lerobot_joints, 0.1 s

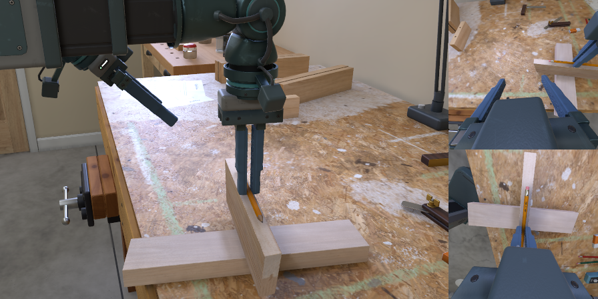R joints 43 47 39 0 -90 -79, 409 -502 1006, 1 0 -100, 59 -81 1, 7. L joints -53 27 49 -13 -47 18, 465 -319 1075, 54 -45 -71, -65 -76 -1, 80. Torso joints 755. Camera -120 -729 1304, 82 41 -39, 45 -89 0
{"right_j1.pos": 42.7, "right_j2.pos": 47.4, "right_j3.pos": 38.6, "right_j4.pos": 0.0, "right_j5.pos": -89.6, "right_j6.pos": -78.7, "right_grip.pos": 9, "left_j1.pos": -53.2, "left_j2.pos": 27.3, "left_j3.pos": 48.6, "left_j4.pos": -13.3, "left_j5.pos": -46.8, "left_j6.pos": 17.9, "left_grip.pos": 100, "t1.pos": 755.0}

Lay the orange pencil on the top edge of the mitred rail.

{"right_j1.pos": 42.7, "right_j2.pos": 47.4, "right_j3.pos": 38.7, "right_j4.pos": 0.0, "right_j5.pos": -89.6, "right_j6.pos": -78.7, "right_grip.pos": 0, "left_j1.pos": -53.2, "left_j2.pos": 26.9, "left_j3.pos": 48.1, "left_j4.pos": -13.3, "left_j5.pos": -46.8, "left_j6.pos": 17.9, "left_grip.pos": 100, "t1.pos": 748.4}
